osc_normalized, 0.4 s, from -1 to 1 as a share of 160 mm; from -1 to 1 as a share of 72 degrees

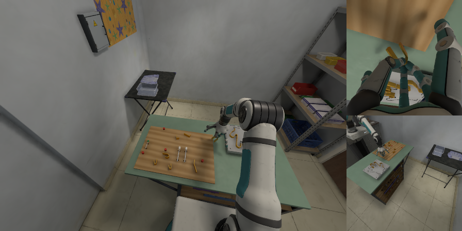R 668 -16 920, 0 0 -100, 81 -58 0, 1, tips 0 -7 146, 94 -31 142, 6 7 146, -6 7 147, -94 -30 143. Base. Head 11 44. Camera 24 203 1713, 70 14 -70, 20 -98 0

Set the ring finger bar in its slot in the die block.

[-0.088, -0.503, 0.000, -0.003, -0.001, -0.491, 0.92, 0.000, 0.000, 0.000, -0.007, 0.004, 0.005, 0.000, 0.000, 0.000, 0.000, 0.000, 0.000, 0.022, 0.003, 0.007, 0.000, 0.000, 0.000, 0.000, 0.000]
